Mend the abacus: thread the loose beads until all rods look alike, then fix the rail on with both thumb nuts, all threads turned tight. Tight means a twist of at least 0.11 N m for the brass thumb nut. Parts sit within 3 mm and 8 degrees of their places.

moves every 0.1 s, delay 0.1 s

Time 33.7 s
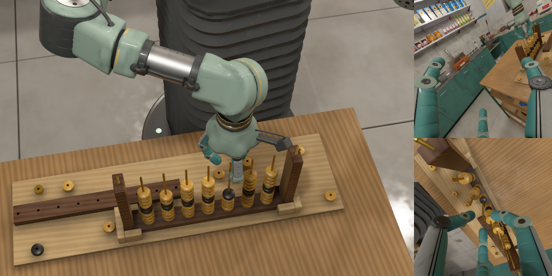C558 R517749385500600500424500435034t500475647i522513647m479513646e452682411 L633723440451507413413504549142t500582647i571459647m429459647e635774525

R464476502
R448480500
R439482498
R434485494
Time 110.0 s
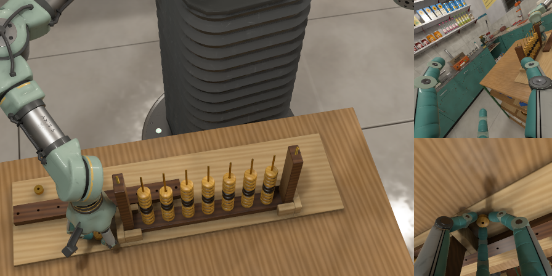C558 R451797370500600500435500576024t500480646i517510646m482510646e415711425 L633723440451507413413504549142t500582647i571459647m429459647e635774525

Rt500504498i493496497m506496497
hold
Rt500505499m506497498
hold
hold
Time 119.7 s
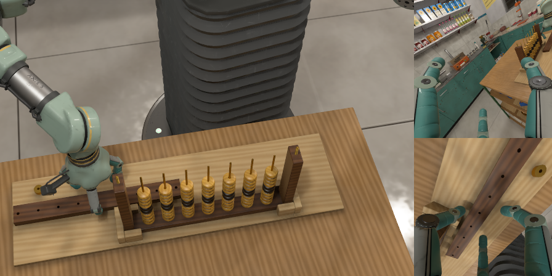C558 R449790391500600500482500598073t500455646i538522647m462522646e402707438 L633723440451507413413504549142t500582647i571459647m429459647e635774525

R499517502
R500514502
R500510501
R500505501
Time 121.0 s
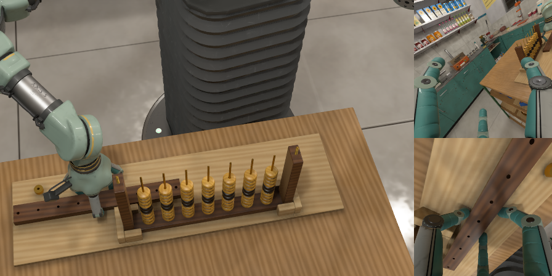C558 R448797391500600500482500598055t500465646i532518647m470518647e403709437 L633723440451507413413504549142t500582647i571459647m429459647e635774525

Rt500505498i494496498m506495498
Rt500508498i491495497m508494497
Ri494495498
Rt500511498i494494499m507493498
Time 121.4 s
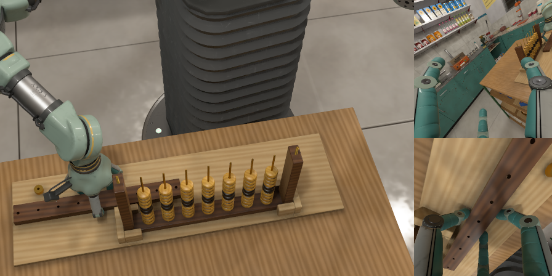C558 R449797391501600500482500598048t500465646i526517645m475517645e403709437 L633723440451507413413504549142t500582647i571459647m429459647e635774525

Ri496494499m505493498
Rm504492499
Rt500510498i497493499
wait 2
R499493502t500510497i498493498m502491498
R499485503
R500469506
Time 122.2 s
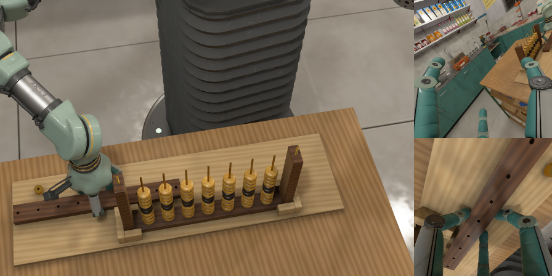C558 R448797391501600500482500598047t500465647i526516646m475516646e402709437 L633723440451507413413504549142t500582647i571459647m429459647e635774525

R504455510i499493499
R512444514
R520440517
R529440518i500493499m501492498
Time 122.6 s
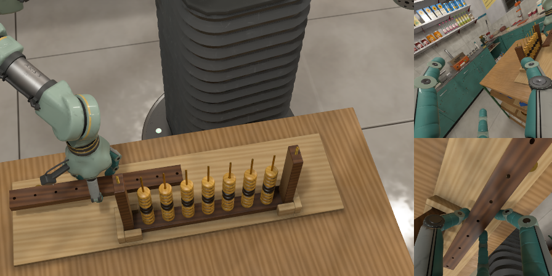C558 R450783394501600499482501598048t500464647i526516645m475515646e400706440 L633723440451507413413504549142t500582647i571459647m429459647e635774525

R536443518e511477489
R542447517500500500500
R546450516
R550453515
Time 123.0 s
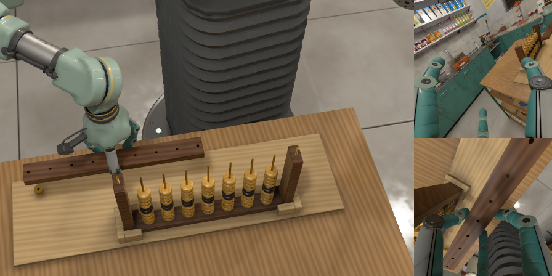C558 R462764399501600499482501598048t500464647i526515646m475515645e402699438 L633723439451507413413504549142t500582647i571459647m429459647e635774525

R553456512
R556459509
R558462505
R559465498
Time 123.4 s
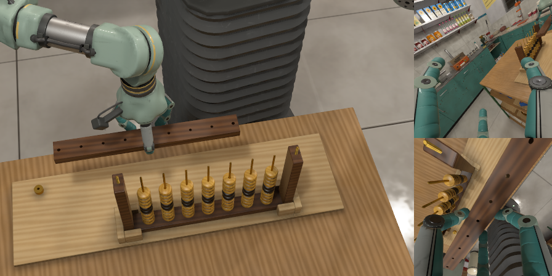C558 R480750403501600499482501598048t500464647i526515646m475515645e412691429 L633723440451507413413504549142t500582647i571459647m429459647e635774525

R559469492
R552476485
R543482480
R529489481
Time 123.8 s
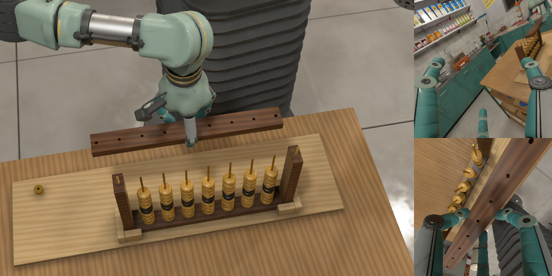C558 R499740399500600499482501598048t500464647i526515646m475515645e429683420 L633723440451507413413504549142t500582647i571459647m429459647e635774525

R517494484
R508497490
R503498494
R501498497
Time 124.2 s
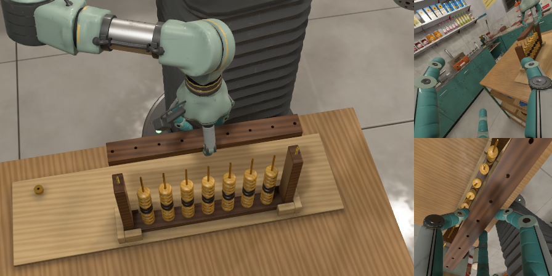C558 R506739394501600500482500598048t500464647i526515646m475515645e438681416 L633723440451507413413504549142t500582647i571459647m429459647e635774525

R500499498
hold
hold
hold
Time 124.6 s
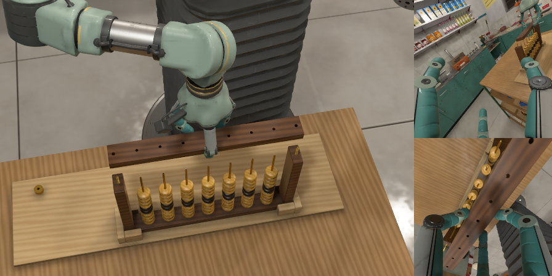C558 R506739393501600499482501598048t500464647i526515646m475515645e438681416 L633723440451507413413504549142t500582647i571459647m429459647e635774525

R499498501
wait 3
R500498496
R501499490499500500500
R502500484
R502502482499499500500
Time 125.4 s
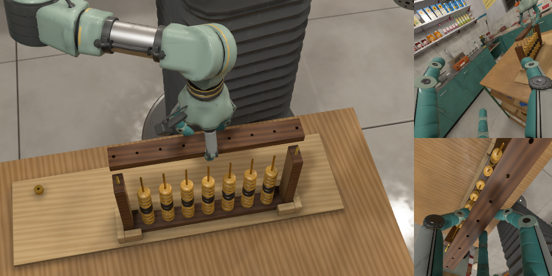C558 R506739391501600499482501598048t500464647i526515646m475515645e439681416 L633723440451507413413504549142t500582647i571459647m429459647e635774525

R501503486
R501503491
R500502496
R500501499
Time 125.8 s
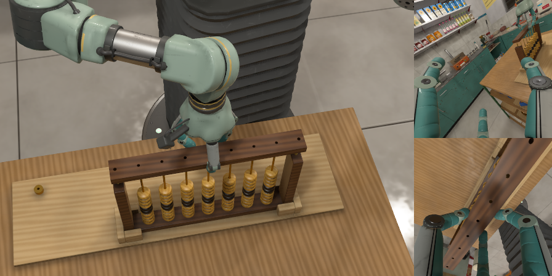C558 R507740386501600499481501598048t500464647i526515646m475515645e441682415 L633723439451507413413504549142t500582647i571459647m429459647e635774525

R499501501
R499500501
hold
hold
R499500501
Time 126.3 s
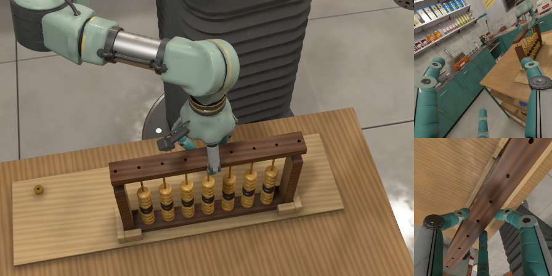C558 R507741385501600498481502598048t500464647i526515646m475515645e441682414 L633723440451507413413504549142t500582647i571459647m429459647e635774525

R499502501
R499504502
R499505501
R499506501
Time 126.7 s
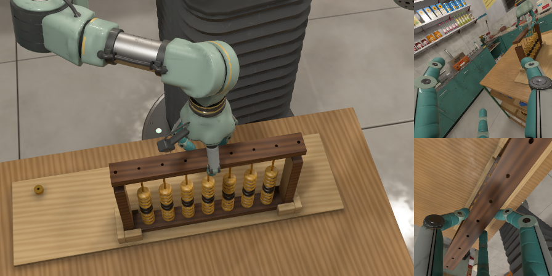C558 R507742386501600499481502598048t500464647i526515646m475515645e441683414 L633723440451507413413504549142t500582647i571459647m429459647e635774525

R499508501
R499509501
R499510501
R499509501
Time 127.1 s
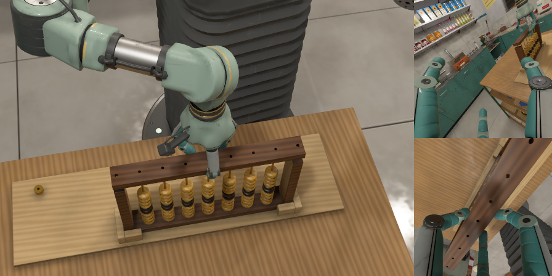C558 R507745386501600498481502598048t500464647i526515646m475515645e441685414 L633723440451507413413504549142t500582647i571459647m429459647e635774525

R499507501
R499504501
R499502501
hold
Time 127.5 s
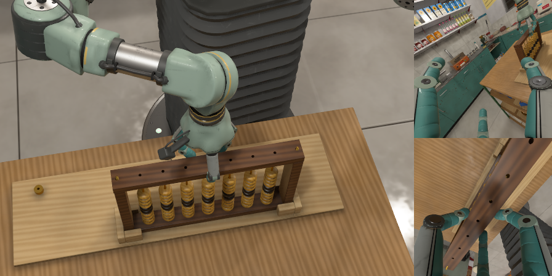C558 R507748385501600498481502598048t500464647i526515646m475515645e441687413 L633723440451507413413504549142t500582647i571459647m429459647e635774525

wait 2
Rt500506499i500497500m500496500
Rt500501500i499500500m501500500
Rt500498500i501501500m499501500
Rt500497500i503501500m497501500
Rt500497500i504501500m496501500
Rt500496499i506502500m493503500
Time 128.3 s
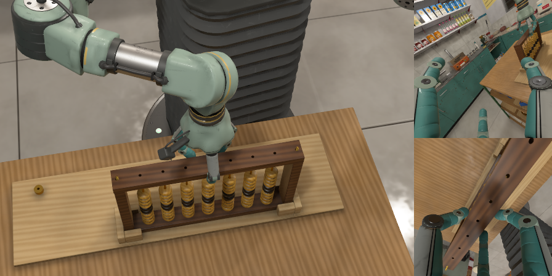C558 R507748386501600498481502598051t500462647i527517646m474517646e441687413 L633723440451507413413504549142t500582647i571459647m429459647e635774525

Rt500499500i505503501m494503501
Ri504502501
Rt500501500m497501501
hold
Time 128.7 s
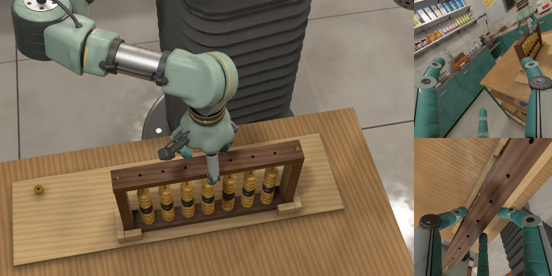C558 R507748385501600498481502598062t500460647i533519647m467520647e441687413 L633723440451507413413504549142t500582647i571459647m429459647e635774525

hold
R499492501
R499486502t500504500i496498500m504498500
R496480506t500512500i489494500m511494500
R490479512500498500500t500512500m511494500
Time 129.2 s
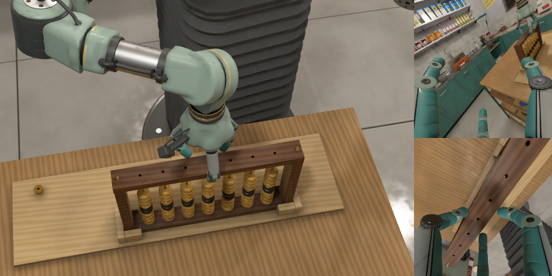C558 R507746386501600498481502598059t500462647i532519647m468519647e441686414 L633723440451507413413504549142t500582647i571459647m429459647e635774525

R475485521500495500500t500513500i490494500m510494500
R460493528500491500500t500503499i496497499m504497499e461495518
R446504529501489500500t500506498i492495497m509495497
R438511525501487500500t500502499i498499499m502499499
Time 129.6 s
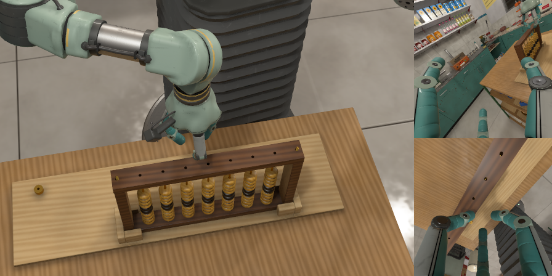C558 R496742394501600498473502596032t500475646i520512646m479512646e429683419 L633723440451507413413504549142t500582647i571459647m429459647e635774525

R434519519501487500500t500505499i495497498m505497498
R433523513500487500500t500500501i502501501m498501501
R434526509500487501500i499500500m501499500
R435527506500487501500t500498501i503502502m497502502
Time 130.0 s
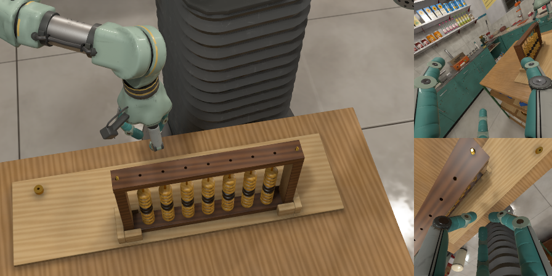C558 R477748398501600499461502592027t500478646i518510645m482510645e415687428 L633723440451507413413504549142t500582647i571459647m429459647e635774525

R436529504501487501500t500502499i498499499m503499499
R436531502500487501500t500500501i501501501m499501501
R436533500500487501500t500500501
R437534498500487501500i502501501m498501501
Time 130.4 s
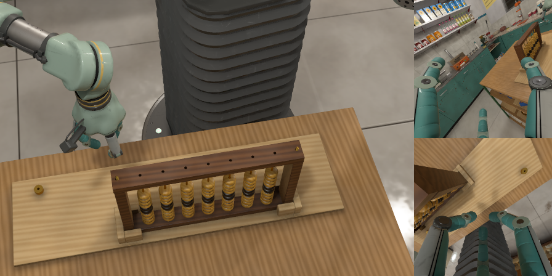C558 R455758399501600499447501585027t500478646i518511646m482511646e400695441 L633723440451507413413504549142t500582647i571459647m429459647e635774525

R439535497500487500500
R440537496500487500500
R442539496500487501500
R444541495500487501500
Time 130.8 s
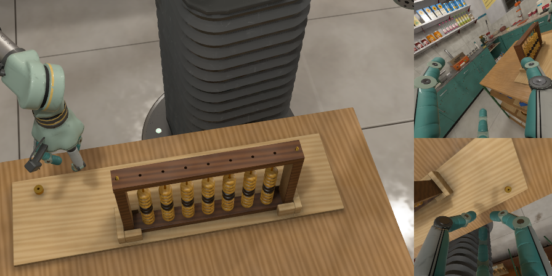C558 R435771398501600500435501576029t500477647i520512646m481511646e391703452 L633723440451507413413504549142t500582647i571459647m429459647e635774525

R451540496500488501500
R460538496500490500500
R473530497499492501500
R484522499499495500500
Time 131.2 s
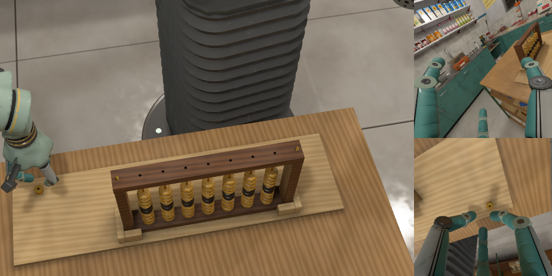C558 R419785397501600501425500567030t500477647i520512646m480511647e389707458 L633723440451507413413504549142t500582647i571459647m429459647e635774525

R493513500499497500500
R497507501
R500503501500499500500
R500501501
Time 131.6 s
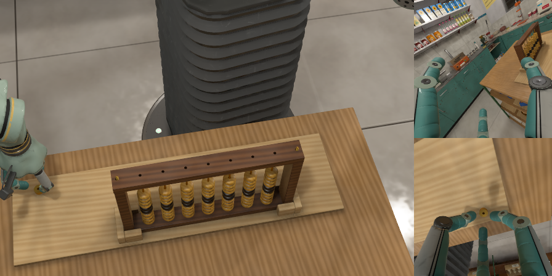C558 R416790396501600500423501564030t500477647i520512646m480511647e389708458 L633723439451507413413504549142t500582647i571459647m429459647e635774525

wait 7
R501498501
hold
hold
R501504501
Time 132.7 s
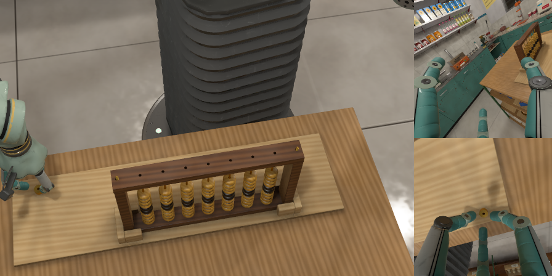C558 R416790396501600500423500563030t500477647i520512646m480511647e389708457 L633723440451507413413504549142t500582647i571459647m429459647e635774525

R501509501499500501500
R500515501
R500516500
R500514500
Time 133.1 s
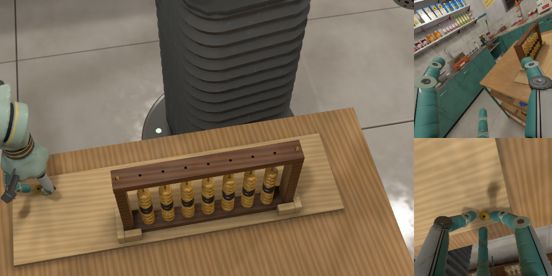C558 R416794396500600500423500563030t500477647i520512646m480511647e389708456 L633723440451507413413504549142t500582647i571459647m429459647e635774525

R500509501
R500505502
R501502501500499500500
R501501501
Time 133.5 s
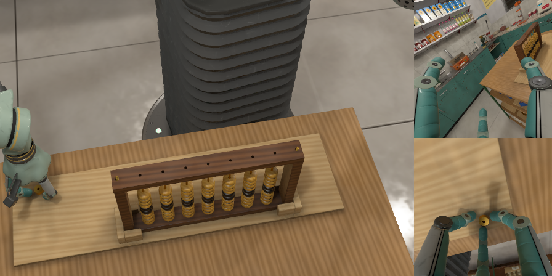C558 R416797396500600500423500563030t500477647i520512646m480511647e390708455 L633723439451507413413504549142t500582647i571459647m429459647e635774525

hold
Rt500499500
Rt500504500i497498500m503498500
Rt500505500i496498500m504497500
Rt500505500i496498500
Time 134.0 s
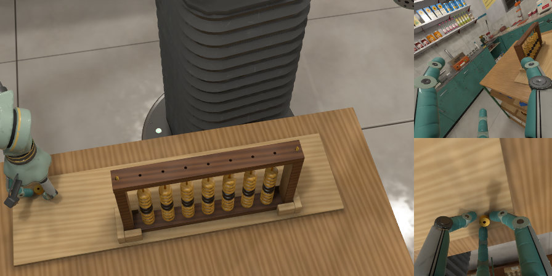C558 R416797396500600500422500563026t500479647i519511646m482511647e390709455 L633723440451507413413504549142t500582647i571459647m429459647e635774525

Rt500505500i496498500m504497500
Ri496497500m504498500
Rt500503499i497498499m504498499
Rt500506497i492495496m508496496
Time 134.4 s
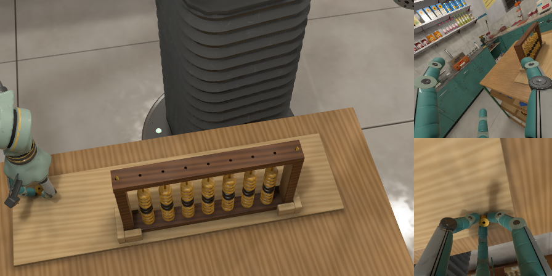C558 R417797396500600500422500563017t500484647i515509647m485508647e390709455 L633723440451507413413504549142t500582647i571459647m429459647e635774525

Rt500509495i488494493m511494493
Ri489494494m511494494
hold
hold
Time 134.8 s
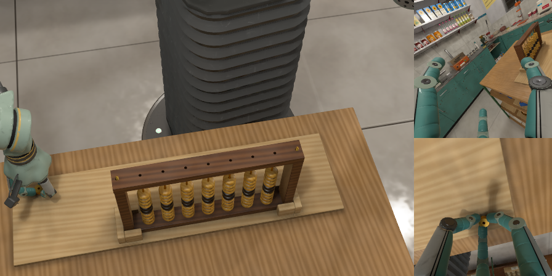C558 R416798396500600500422500563014t500486646i514508646m487507646e390709454 L633723440451507413413504549142t500582647i571459647m429459647e635774525

R500495501500498500500
R501490501500495500500
R504482499500489500500
R508475498500484500500
R513469496500480500500
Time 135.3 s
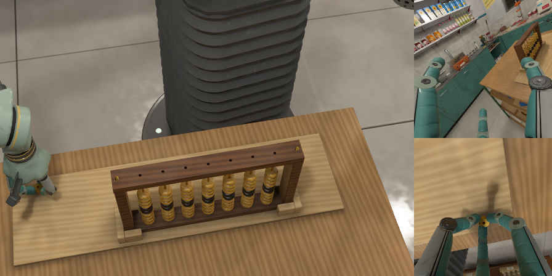C558 R417794396500600500418500557014t500486646i514508646m487507646e390708455 L633723439451507413413504549142t500582647i571459647m429459647e635774525

R515466495500477500500
R518465494500476500500
R519466493500475500500
R520467493500476500500
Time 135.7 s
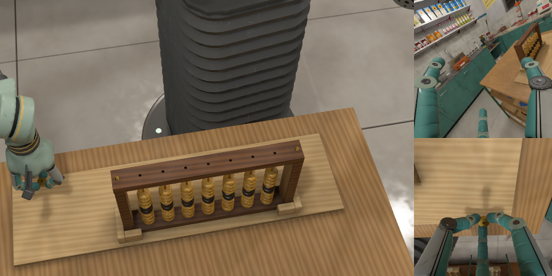C558 R423783393500600500405500530014t500486646i514508646m487507646e390706454 L633723440451507413413504549142t500582647i571459647m429459647e635774525

R521467493500476500500
R522468493500476500500
R523468493500475500500
R523469492500475500500e512486483
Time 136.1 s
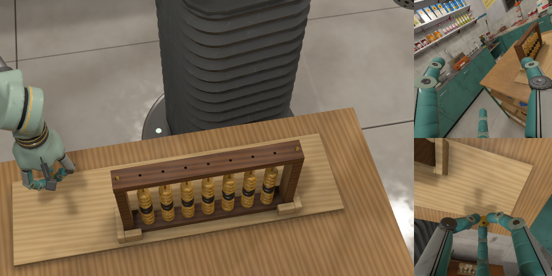C558 R429773391500600500400500506014t500486646i514508646m487507646e392704451 L633723440451507413413504549142t500582647i571459647m429459647e635774525

R523469492500475500500e512482484
R523469492500475500500e514482482
R523469492500476500500
R523470492500476500500
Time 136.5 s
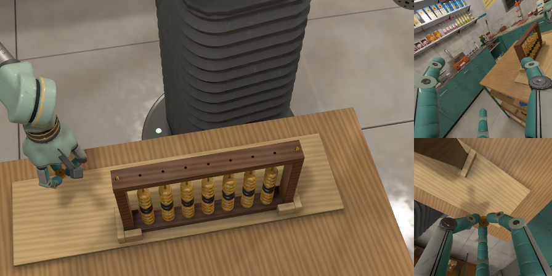C558 R437764388500600500403500477014t500486646i514508646m487507646e395699446 L633723439451507413413504549142t500582647i571459647m429459647e635774525

R524470492500476500500
R525470491500475500500
R525471491500475500500
R525471491500475500500
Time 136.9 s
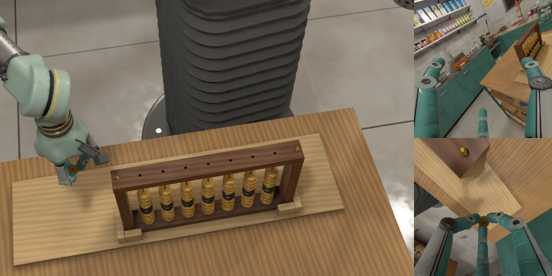C558 R445754384500600500413500451014t500486646i514508646m487507646e400694441 L633723440451507413413504549142t500582647i571459647m429459647e635774525

R525471492500476500500
R525472492500476500500
R526472491500476500500
R526473491500475500500
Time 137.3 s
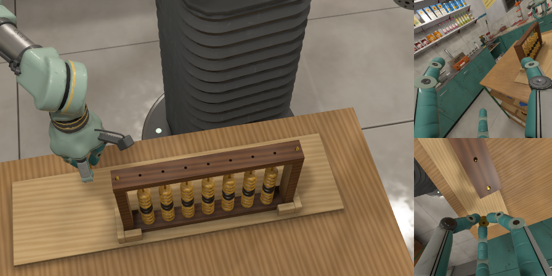C558 R453745381500600500430500428014t500486646i514508646m487507646e406688436 L633723440451507413413504549142t500582647i571459647m429459647e635774525

R526473491500476500500t500507497i489494494m511496495
R525476491500477500500
R523480492500480500500
R518487494500485500500
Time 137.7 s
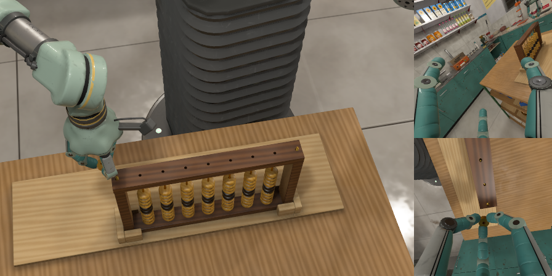C558 R461737377500600500453500412014t500486646i514508646m487508646e413681431 L633723440451507413413504549142t500582647i571459647m429459647e635774525

R513492496500490500500
R508497498500494500500
R504499500500496500500
R501500501
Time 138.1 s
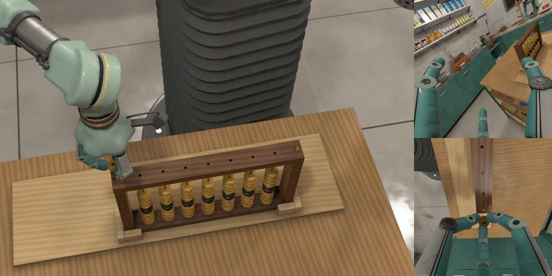C558 R466734376500600500464500407014t500486646i514508646m487508646e418679428 L633723440451507413413504549142t500582647i571459647m429459647e635774525

R500500501
hold
hold
hold
hold
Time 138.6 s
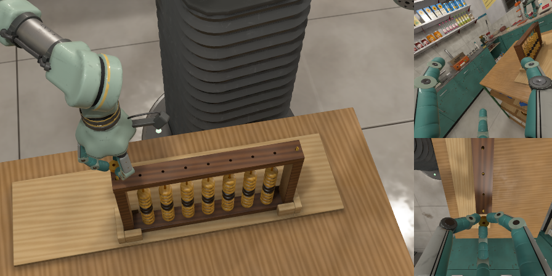C558 R466735376500600500465500406014t500486646i514508646m487508646e419679428 L633723440451507413413504549142t500582647i571459647m429459647e635774525

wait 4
Ri488495494m511494494
R499499501
hold
hold
R499504502
